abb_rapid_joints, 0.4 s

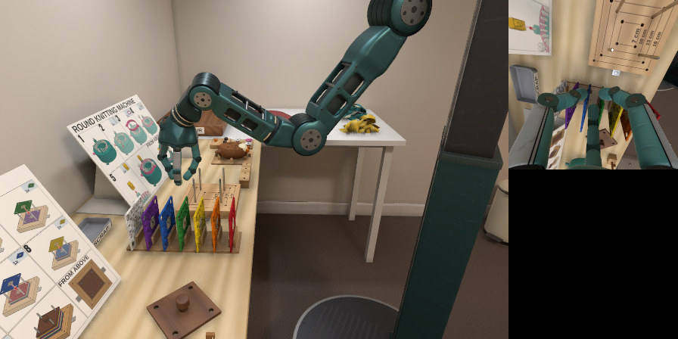R joints -43 31 93 -24 -84 -150, 498 314 147, 10 3 -99, -99 -12 -10, 22, tips 0 -19 152, 16 10 153, -17 10 153. Torso joints 695. Base. Camera -50 853 503, 47 -78 -41, -86 -51 -1
MoveAbsJ [-42.5,30.7,93.0,-24.1,-84.1,-150.4], vmax, fine, tool0;
g_MoveTo 21.9;
Set_thumb [0.0,-19.4,152.4];
Set_index [16.5,9.5,152.8];
Set_middle [-16.8,9.7,152.9];
Set_torso [694.6];
Set_base [0.0,0.0,0.0];

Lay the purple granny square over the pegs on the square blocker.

MoveAbsJ [-47.3,36.4,80.1,-18.5,-70.3,-157.6], vmax, fine, tool0;
g_MoveTo 21.8;
Set_thumb [0.0,-19.0,152.5];
Set_index [15.7,9.2,152.8];
Set_middle [-17.0,9.6,152.9];
